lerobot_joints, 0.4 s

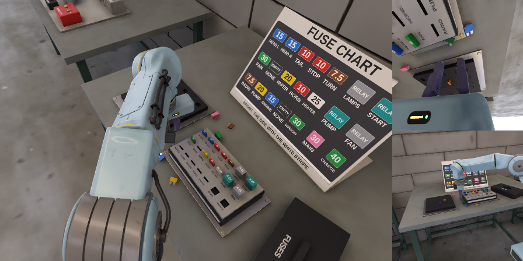R joints -48 35 6 64 -33 98 -60, 430 455 67, 0 0 -100, -99 13 0, 28. Torso joints 313. Base. Camera 253 67 585, 37 51 -78, 82 -57 2
{"j1.pos": -47.8, "j2.pos": 34.6, "j3.pos": 5.8, "j4.pos": 64.2, "j5.pos": -33.2, "j6.pos": 97.9, "j7.pos": -59.6, "grip.pos": 38, "t1.pos": 312.5, "forward.pos": 0.0, "left.pos": 0.0, "turn_left.pos": 0.0}

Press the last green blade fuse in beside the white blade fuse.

{"j1.pos": -47.7, "j2.pos": 34.6, "j3.pos": 5.9, "j4.pos": 65.3, "j5.pos": -32.5, "j6.pos": 96.3, "j7.pos": -58.6, "grip.pos": 38, "t1.pos": 312.6, "forward.pos": 0.0, "left.pos": 0.1, "turn_left.pos": 0.0}
